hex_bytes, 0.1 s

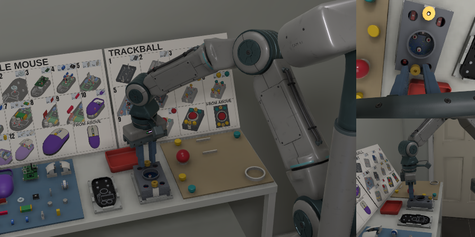R -104 976 1319, 0 100 -1, -85 0 -53, 24. Camera 1857, -1 54 84, 100 2 0

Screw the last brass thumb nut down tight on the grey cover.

8048028057F88035AAC88
